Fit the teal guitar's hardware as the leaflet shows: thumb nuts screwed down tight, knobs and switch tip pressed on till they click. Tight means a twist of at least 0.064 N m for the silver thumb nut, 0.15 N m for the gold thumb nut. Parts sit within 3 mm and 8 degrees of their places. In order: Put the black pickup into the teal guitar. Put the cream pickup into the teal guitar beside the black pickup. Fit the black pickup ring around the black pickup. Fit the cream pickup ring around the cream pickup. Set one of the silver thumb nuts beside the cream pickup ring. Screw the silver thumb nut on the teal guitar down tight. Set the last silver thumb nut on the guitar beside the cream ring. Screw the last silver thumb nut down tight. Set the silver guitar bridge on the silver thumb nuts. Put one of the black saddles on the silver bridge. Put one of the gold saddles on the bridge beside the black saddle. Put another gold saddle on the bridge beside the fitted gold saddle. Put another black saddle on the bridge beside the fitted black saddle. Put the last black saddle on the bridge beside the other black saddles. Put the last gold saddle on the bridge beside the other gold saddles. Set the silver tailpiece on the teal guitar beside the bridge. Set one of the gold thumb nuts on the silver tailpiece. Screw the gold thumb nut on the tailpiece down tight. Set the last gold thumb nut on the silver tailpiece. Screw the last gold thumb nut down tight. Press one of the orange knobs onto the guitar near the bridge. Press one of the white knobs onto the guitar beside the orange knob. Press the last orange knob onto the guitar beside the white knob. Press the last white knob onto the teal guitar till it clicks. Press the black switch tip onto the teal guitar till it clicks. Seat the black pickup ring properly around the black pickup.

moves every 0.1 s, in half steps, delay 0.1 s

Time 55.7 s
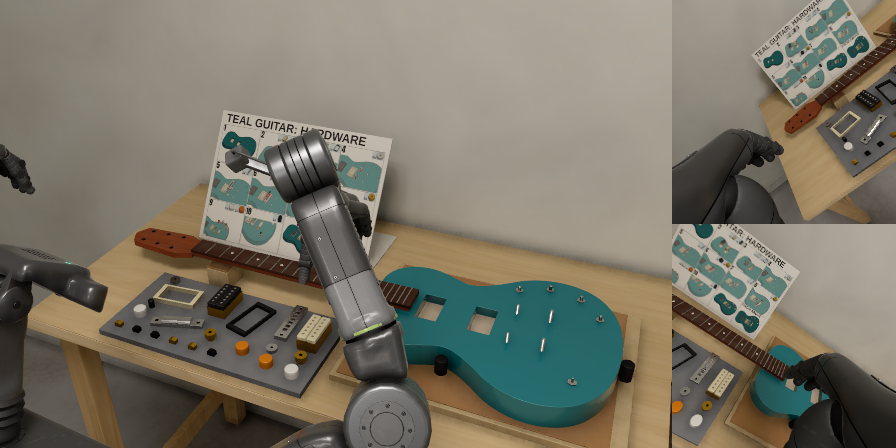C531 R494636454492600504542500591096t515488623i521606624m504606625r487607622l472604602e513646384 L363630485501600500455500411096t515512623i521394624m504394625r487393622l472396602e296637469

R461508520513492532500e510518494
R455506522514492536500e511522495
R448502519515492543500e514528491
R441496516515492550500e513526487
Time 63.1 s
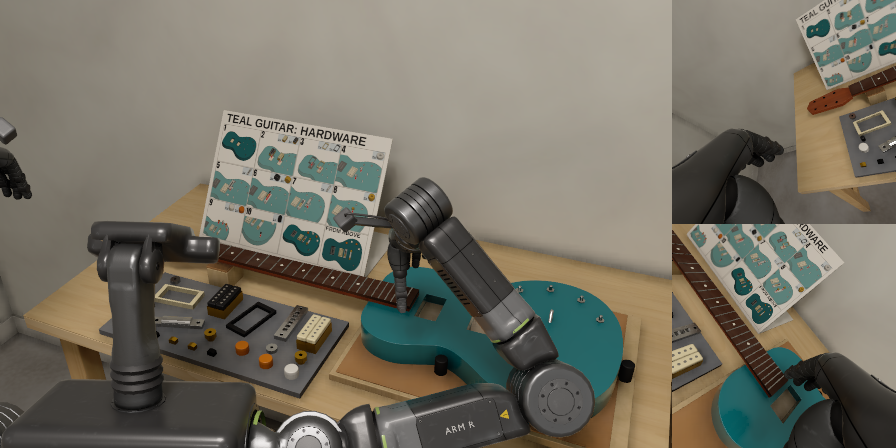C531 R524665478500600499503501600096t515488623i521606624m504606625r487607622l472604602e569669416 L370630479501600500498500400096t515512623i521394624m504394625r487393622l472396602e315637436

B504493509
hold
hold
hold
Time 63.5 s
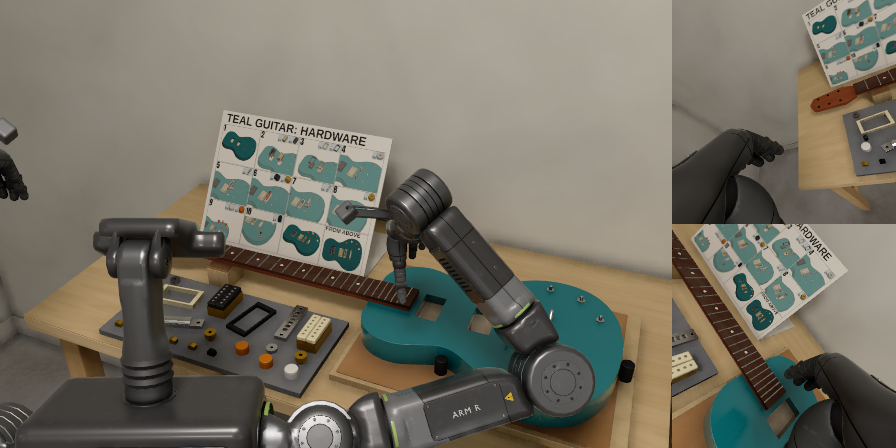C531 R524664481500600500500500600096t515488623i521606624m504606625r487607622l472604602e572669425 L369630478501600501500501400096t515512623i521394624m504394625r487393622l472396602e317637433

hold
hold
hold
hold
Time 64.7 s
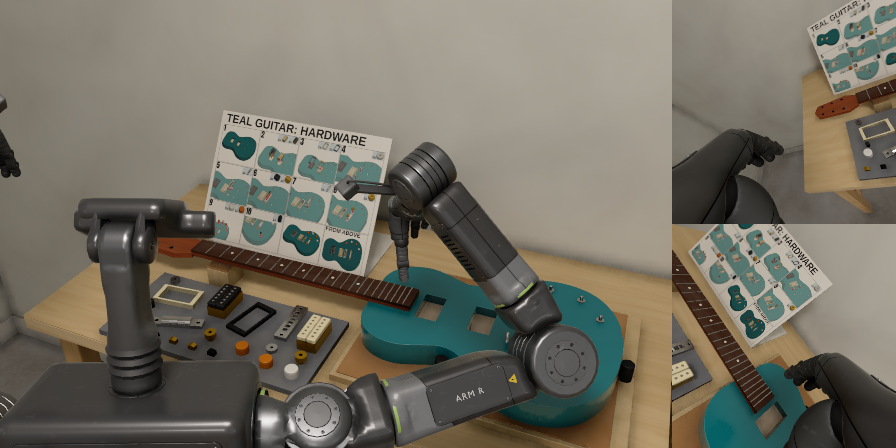C531 R524652480500600501500499600096t515488623i521606624m504606625r487607622l472604602e571660424 L369617476501600502500502400096t515512623i521394624m504394625r487393622l472396602e318627432

R498456500e497458494 L498458500e504460498
R498458498e497460492 L500460498e502462498
R498458498e497458494 L500458498e502460498
R500458500e497458492 L500458500e502460496
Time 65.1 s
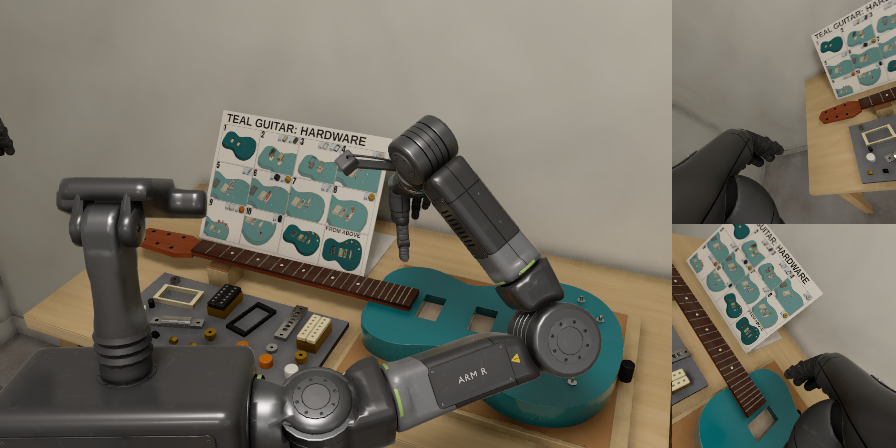C531 R524643480500600501500499600096t515488623i521606624m504606625r487607622l472604602e570651424 L369608476501600501500501400096t515512623i521394624m504394625r487393622l472396602e319618432

R500456500e495458494 L498458500e502460498
R500456500e496458496 L498458500e502460498
R498456500e496456496 L498456502e504458498
R498458500e494460501 L500458502e504460498
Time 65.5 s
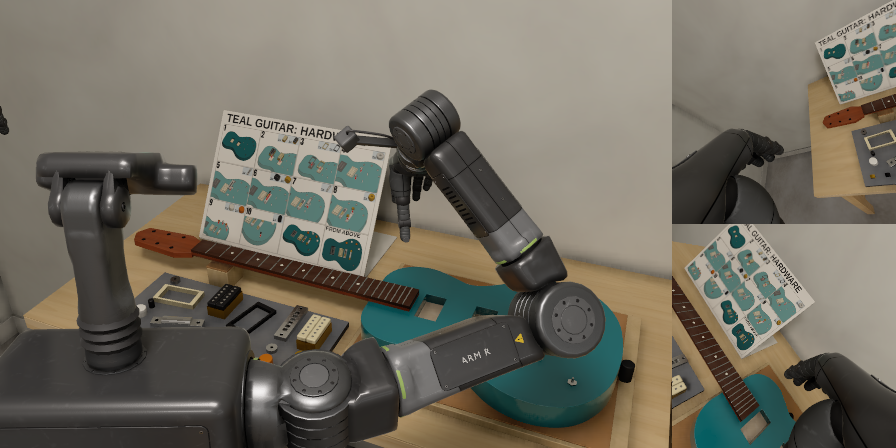C531 R524634480500600501500499600096t515488623i521606624m504606625r487607622l472604602e569642423 L369599477501600502500502400096t515512623i521394624m504394625r487393622l472396602e320610431

R498460502498500500500e492464505 L498460504e504460500
R500466502e496466498 L498466504498500500500e500462496
R500478502e498474496 L498478504e498472496
R498490502e496490502 L500492502
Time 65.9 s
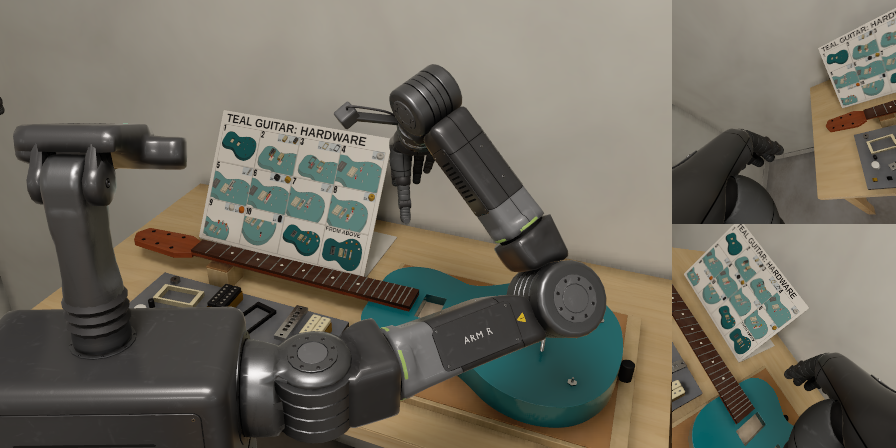C531 R524628481500600500500500600096t515488623i521606624m504606625r487607622l472604602e568634423 L369592478501600501500501400096t515512623i521394624m504394625r487393622l472396602e320602431

R498498502e497500506
Re498502504
hold
hold
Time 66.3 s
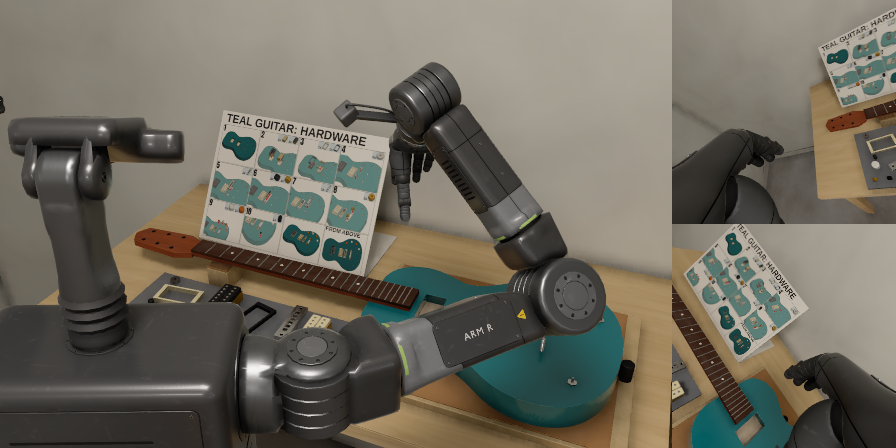C531 R524627482500600500500500600096t515488623i521606624m504606625r487607622l472604602e568634423 L369592478501600500500500400096t515512623i521394624m504394625r487393622l472396602e320600431

hold
L498498498 E494509
E479533
E458565
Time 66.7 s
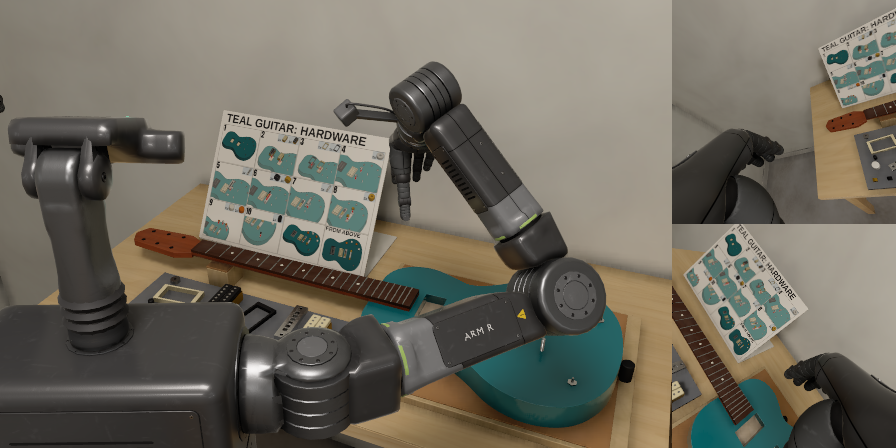C531 R524627481500600500500500600096t515488623i521606624m504606625r487607622l472604602e568634423 L369592478501600501500501400096t515512623i521394624m504394625r487393622l472396602e320600431

E439592
E432603
E439592
E460562
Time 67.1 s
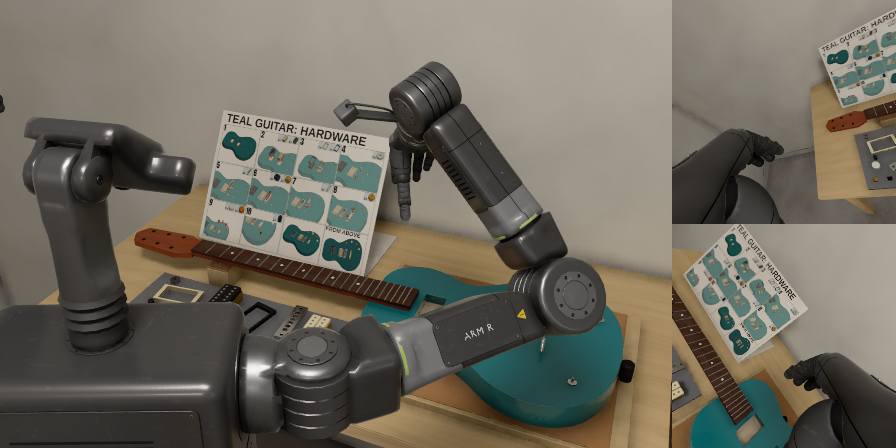C531 R524627481500600500500500600096t515488623i521606624m504606625r487607622l472604602e568634423 L369592478501600501500501400096t515512623i521394624m504394625r487393622l472396602e320600431

L499498498
hold
hold
hold
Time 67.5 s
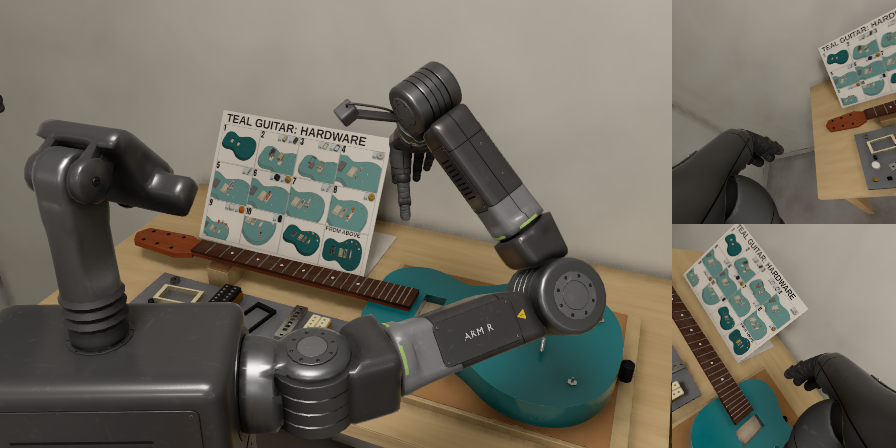C531 R524627481500600500500500600096t515488623i521606624m504606625r487607622l472604602e568634423 L369592478501600501500501400096t515512623i521394624m504394625r487393622l472396602e320600431

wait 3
Rr500499500
Ri501500500m501500500r500482501l500494503
Ri502500500r501452490l503467506
Ri502500500m502500500r502438461l507440489
Rr502456449l507444460
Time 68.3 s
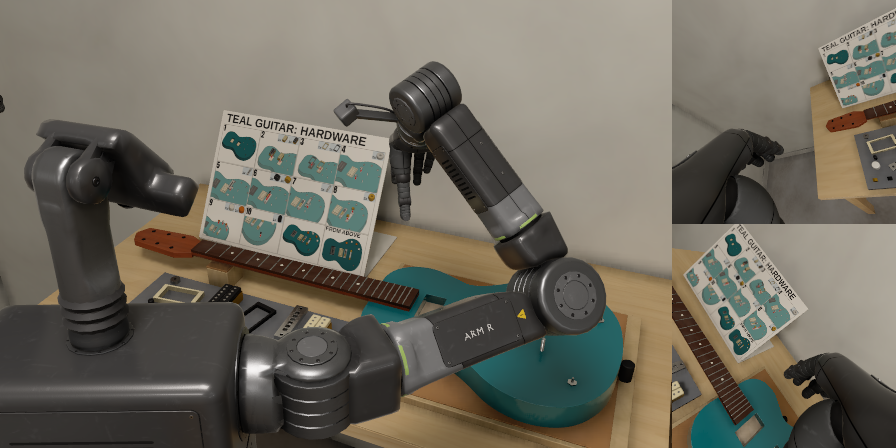C531 R524627481500600500500500600096t515488623i522605624m505606625r488584622l473593607e568633423 L369592478501600501500501400096t515512623i521394624m504394625r487393622l472396602e320600431

Rr501482460l503471455
Rr501498484l500496471
Rl500501489
R497500499r500501496
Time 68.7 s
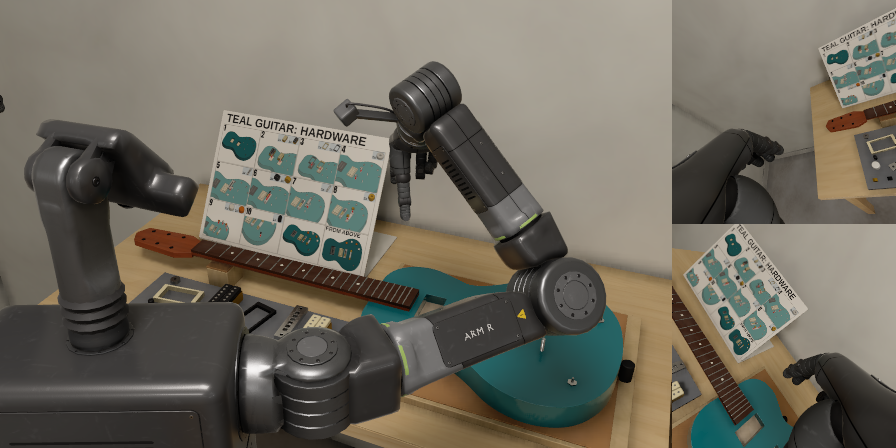C531 R524627481500600500500500600096t515488623i523606624m506606625r490540571l479538566e568633423 L369592478501600501500501400096t515512623i521394624m504394625r487393622l472396602e320600431

R482508504
R462520514t500502501i501495501m500498500e492494515
R440532523500504500500t500505501i501492501m500495500e486492527
R424540531500508500500t500504501i500493501m500495500e481490538
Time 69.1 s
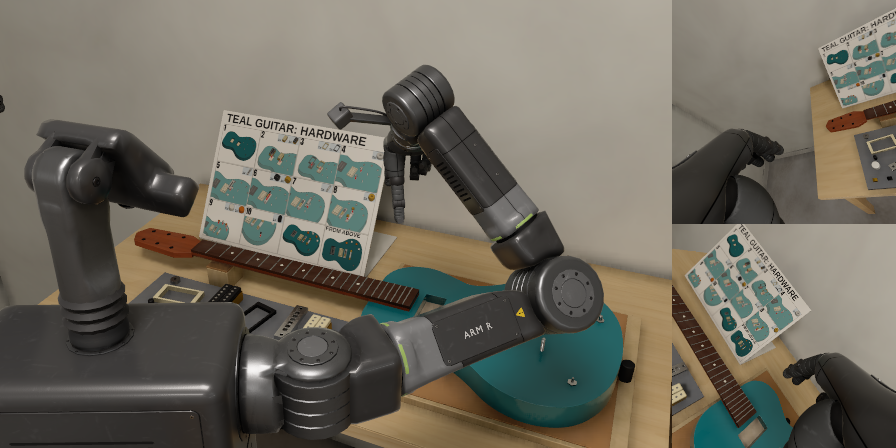C531 R522628482500600500500500600096t515488623i523605624m506606625r490540567l478539560e567633424 L369592478501600501500501400096t515512623i521394624m504394625r487393622l472396602e320600431

R412548534500512500500t500506501m500495500e471492554
R408550536500514500500t500505500i500499500m500495500e462490563
R407552537500514500500t500508501i500497500m500497500r500500499l501500499e457490566
R407552537500514500500t500501500i500499500e452488566
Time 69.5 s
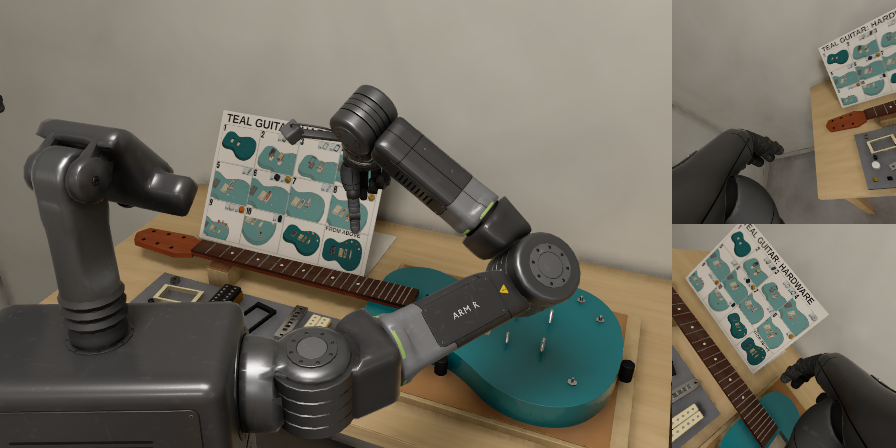C531 R506637489500600500506500600090t515494624i524597626m506600625r490541567l478539560e562632434 L369592478501600501500501400096t515512623i521394624m504394625r487393622l472396602e320600430

R407550537501514502500m500499500e447484564
R407552537501514502500e439488566
R408550536502514499500i500501500e432492567
R408552534502514499500e426488563
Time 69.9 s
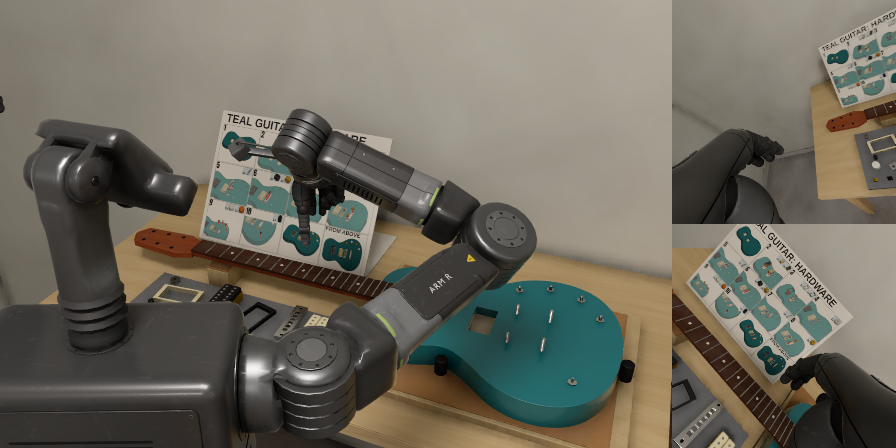C531 R485649498500600499517501598085t515497625i524596626m506597625r490540566l479539559e551629448 L369592478501600501500501400096t515512623i521394624m504394625r487393622l472396602e320600431

R408554534500514500500e423496560
R408550536501514502500e415504557
R408552536500514500500e411516555
R408552536502514499500e406518548
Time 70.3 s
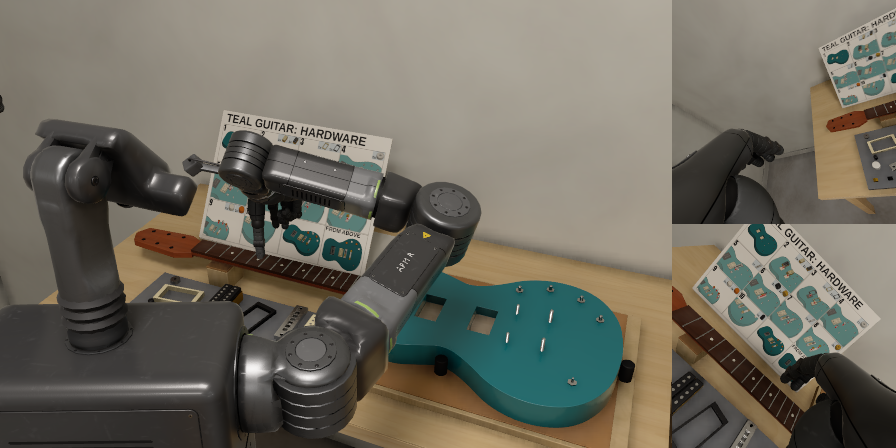C531 R466660505500600499527501596085t515497625i524597626m506597625r490540566l479539559e534628461 L369592478501600501500501400096t515512623i521394624m504394625r487393622l472396602e320600431

R412556534503514501500e408524540
R419562531503514501500e411528532
R438572524501510502500e431536523
R457578517
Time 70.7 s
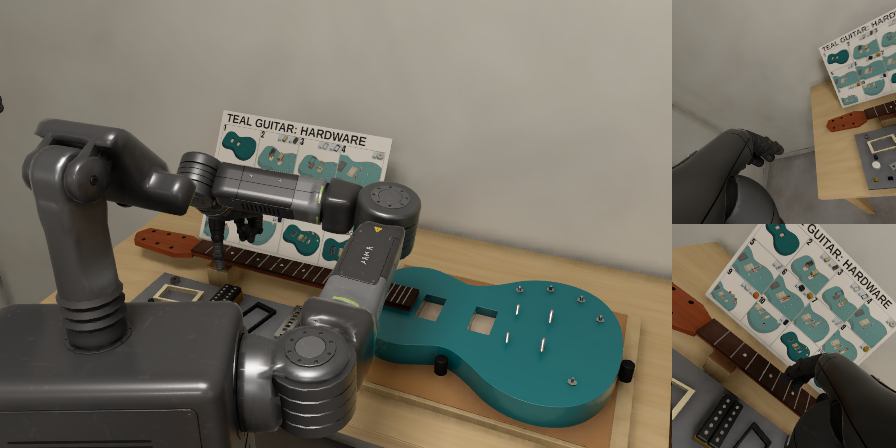C531 R448672513500600499537500593085t515497625i524597626m506597625r490540566l479539559e515632470 L369592478501600501500501400096t515512623i521394624m504394625r487393622l472396602e320600430

R479576508501502502500
R494566501
R501552497
R503538496
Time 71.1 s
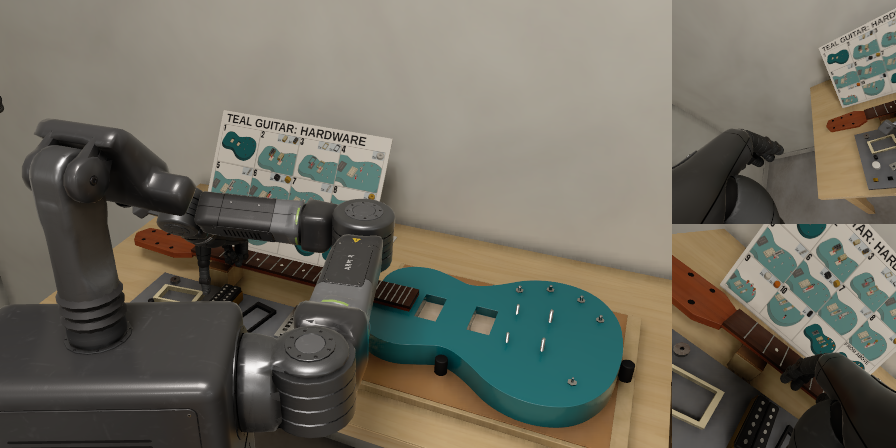C531 R442686515500600499539501592085t515497625i524597626m506597625r490540566l479539559e509641471 L369592478501600501500501400096t515512623i521394624m504394625r487393622l472396602e320600431

R502520499
hold
R502498499
hold
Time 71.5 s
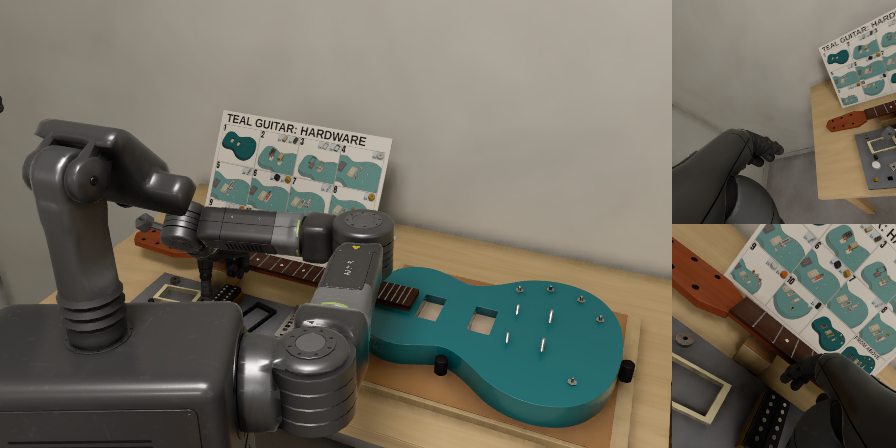C531 R442693515500600500539501592085t515497625i524597626m506597625r490540566l479539559e509644471 L369592478501600501500501400096t515512623i521394624m504394625r487393622l472396602e320600430

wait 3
R504498498
hold
R504498498
hold
hold
R503500496502500499500
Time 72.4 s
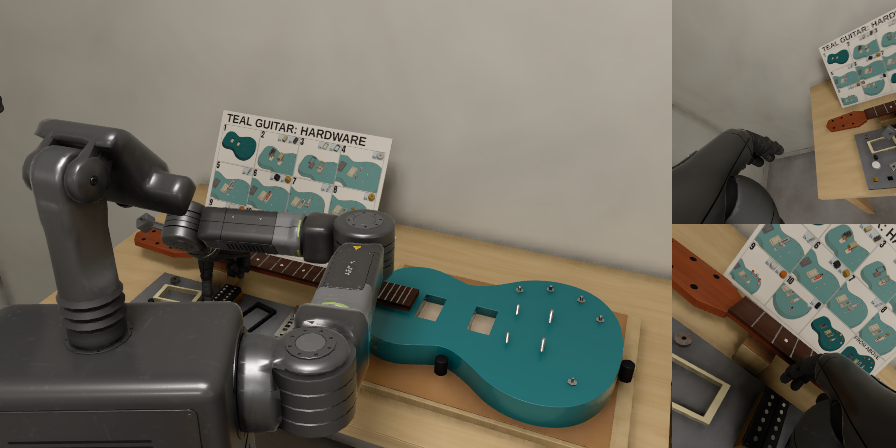C531 R442693515500600500539500592085t515497625i524597626m506597625r490540566l479539559e509644471 L369592478501600501500501400096t515512623i521394624m504394625r487393622l472396602e320600430

R503504496
R501514497
R501522497
R501522497e497506499
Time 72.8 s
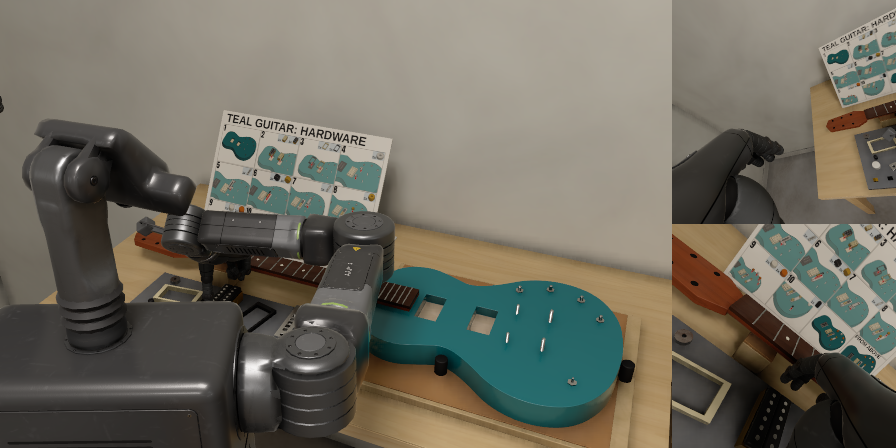C531 R442695515500600500539500592085t515497625i524597626m506597625r490540566l479539559e509645471 L369592478501600501500501400096t515512623i521394624m504394625r487393622l472396602e320600430

R504514498
R502504499
R502502499
hold
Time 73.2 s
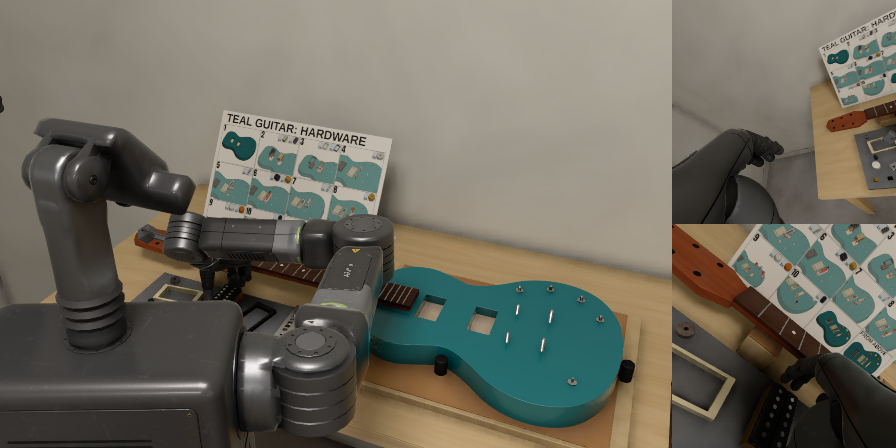C531 R442698515500600500539500592085t515497625i524597626m506597625r490540566l479539559e509646471 L369592478501600501500501400096t515512623i521394624m504394625r487393622l472396602e320600430

hold
Rt500502500i500498500m500497500
Rt500508500i500492500m500491500
Rt500511500i500489500m500488500
Rt500511500i500489500m500490500
Rt500504500i500499500m500498500
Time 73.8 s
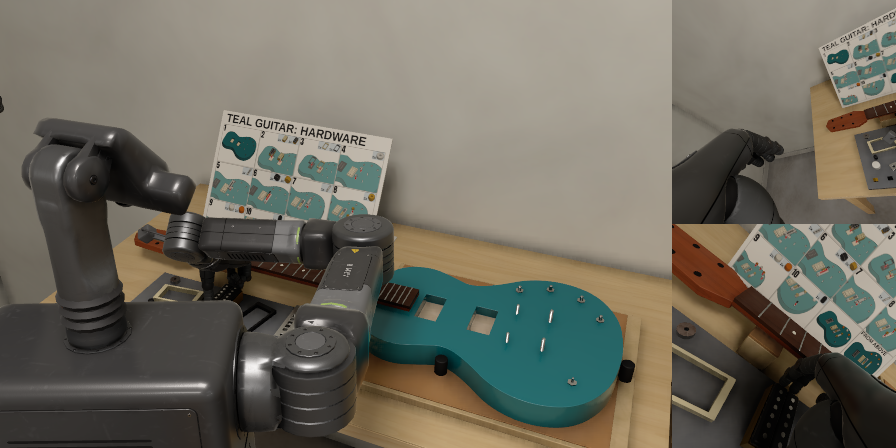C531 R442698515500600500539500592075t516502625i524592626m506591625r490540566l479539559e509646471 L369592478501600501500501400096t515512623i521394624m504394625r487393622l472396602e320600430

Rt500510500i500498500m500496499r500500497l500501498
Rt500519499i499494500m500493499l500500497
Rt501520499i499492500m500491499r500500497l501500497
Rt501522498i499488499m500487498r500500497l501501498
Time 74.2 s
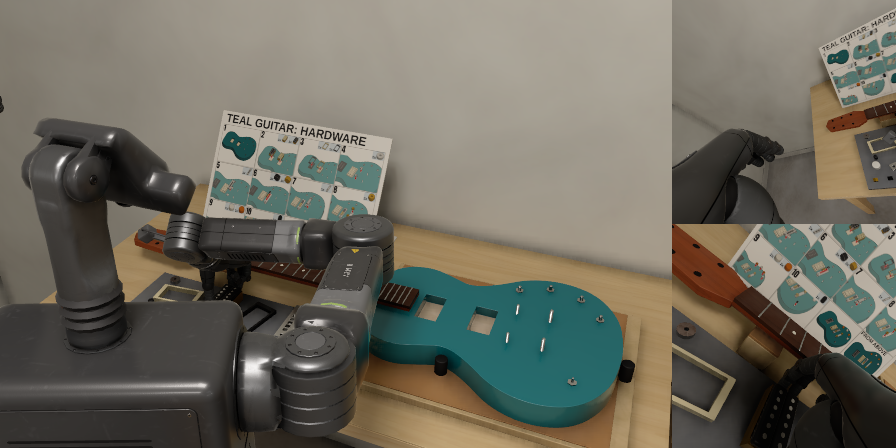C531 R442699515500600500539500592064t515508625i523587626m506587625r490540564l479539557e509646471 L369592478501600501500501400096t515512623i521394624m504394625r487393622l472396602e320600430

Rr500500497l501501498
Rr500500497l500500498
R501492497r500500497l500500498
R503488496
R501482497r500501497l500501498
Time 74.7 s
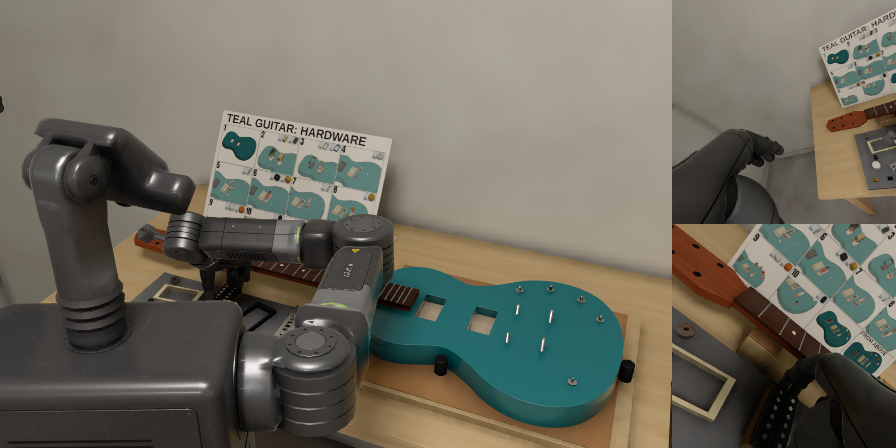C531 R442698515500600500539500592064t515508625i523586625m506586625r490540559l479540554e509646471 L369592478501600501500501400096t515512623i521394624m504394625r487393622l472396602e320600430

R502478499
R501474497
R503472496r500501499l500501499
R503480496
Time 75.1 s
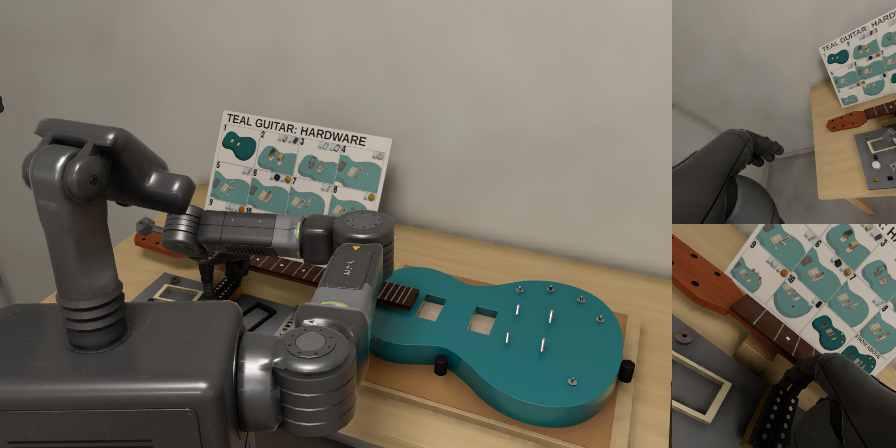C531 R442695515500600500539500592064t515508625i523586625m506586625r490541557l478541552e509644471 L369592478501600501500501400096t515512623i521394624m504394625r487393622l472396602e320600430

hold
R502496499r500501499
hold
hold
R501474497
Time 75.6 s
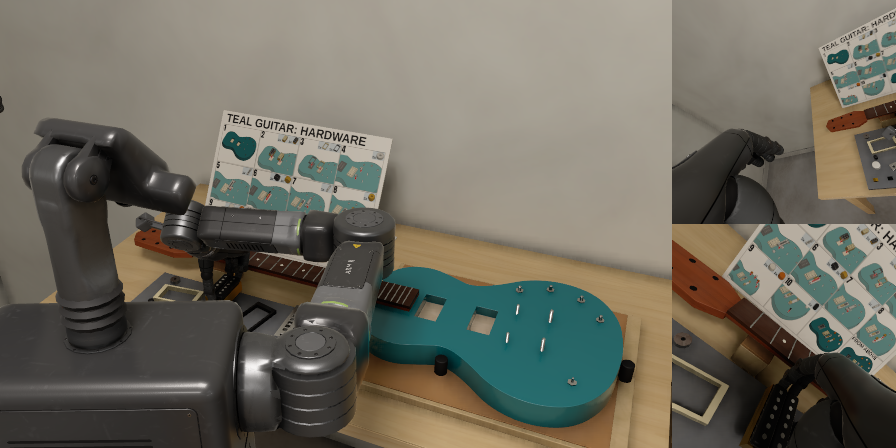C531 R442693515500600500539500592064t515508625i523586625m506586625r490542556l478541551e509643471 L369592478501600501500501400096t515512623i521394624m504394625r487393622l472396602e320600430

R505448497
R518424496e511458499
R538420490e532454493
R569436486e561466484
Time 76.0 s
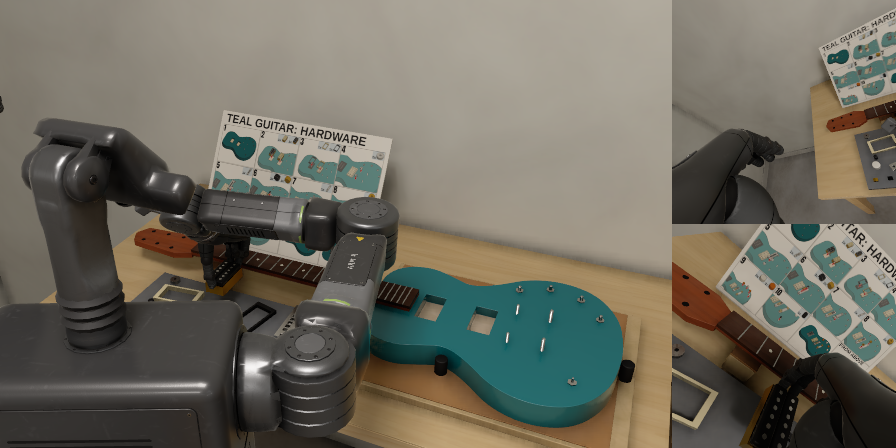C531 R444682515500600500539499592064t516508625i523586625m506586625r490542556l478541551e510639471 L369592478501600501500501400096t515512623i521394624m504394625r487393622l472396602e320600430

R598462481e586486471
R615484479e599498461
R616494477e601504453
R614498478e598504445
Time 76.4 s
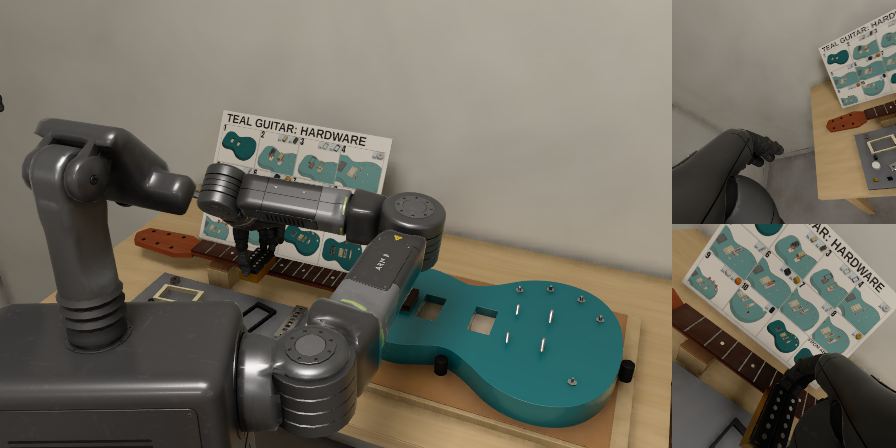C531 R463675511500600501539499592064t516508625i523586625m506586625r490542556l478541551e526635465 L369592478501600501500501400096t515512623i521394624m504394625r487393622l472396602e320600430

R612496479e593504439
R612494479e588498430
R614498478
R614496478499502498500
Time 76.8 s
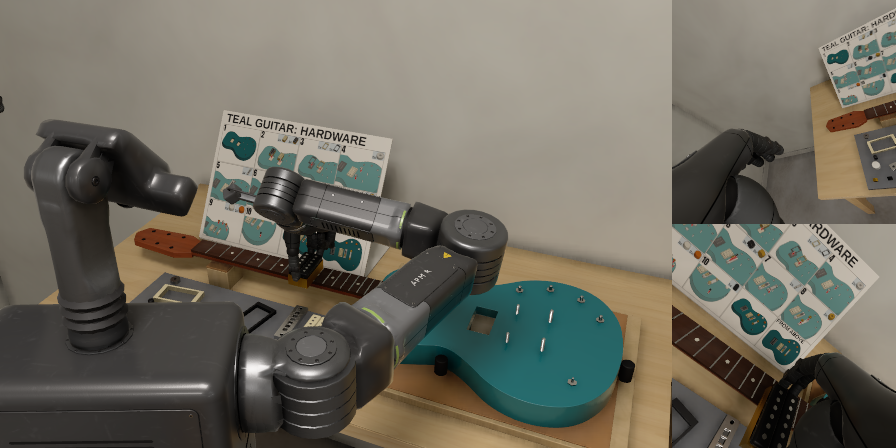C531 R486675507500600500539500592064t516508625i523586625m506586625r490542556l478541551e546635453 L369592478501600501500501400096t515512623i521394624m504394625r487393622l472396602e320600431

R614500478497502499500
R612496479
R610496479
R612496479
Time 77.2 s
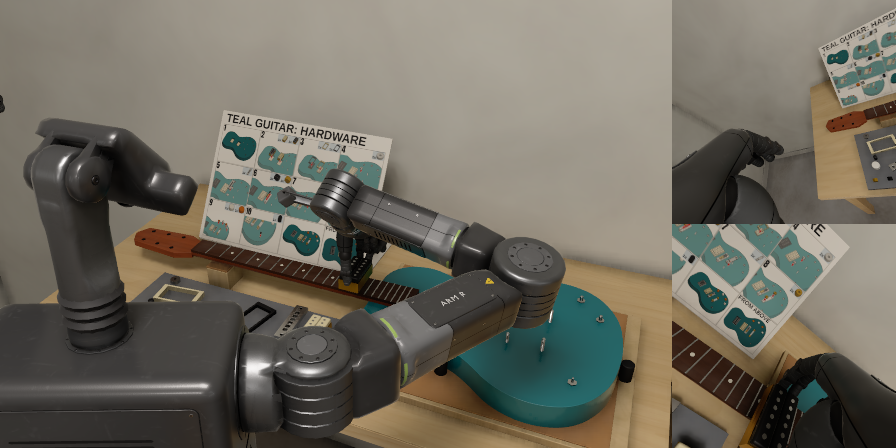C531 R509675503500600499539500592064t516508625i523586625m506586625r490542556l478541551e561637436 L369592478501600501500501400096t515512623i521394624m504394625r487393622l472396602e320600430

R612498479
R606500479
R593506481
R573516485
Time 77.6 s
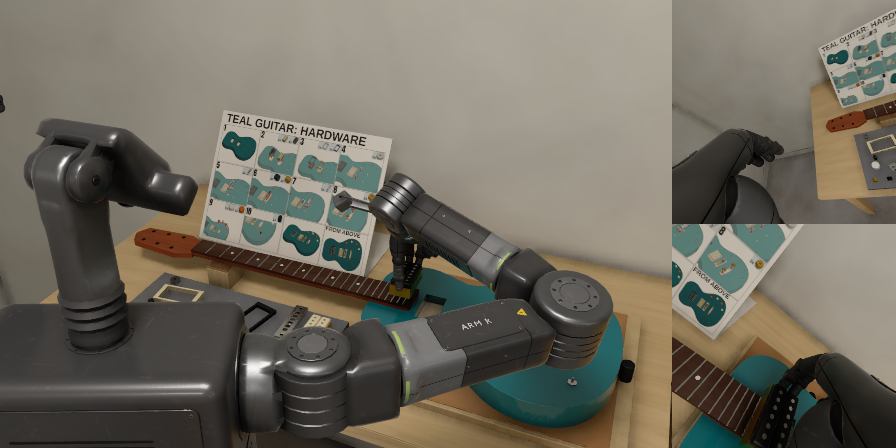C531 R531676499500600499539501592064t516508625i523586625m506586625r490542556l478541551e570637417 L369592478501600501500501400096t515512623i521394624m504394625r487393622l472396602e320600430

R553528490
R526534494
R508530498
R499518498
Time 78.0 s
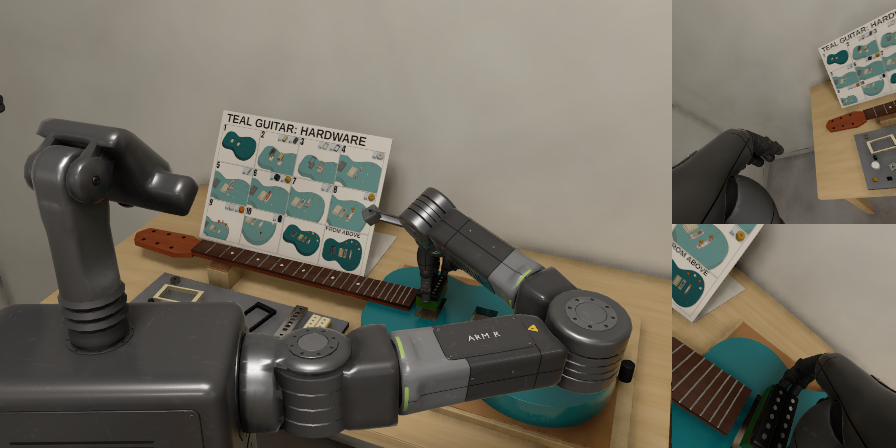C531 R541682497500600499539501592064t516508625i523586625m506586625r490542556l478541551e573638408 L369592478501600501500501400096t515512623i521394624m504394625r487393622l472396602e320600430

hold
R499498498
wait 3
R497496499
R496496500
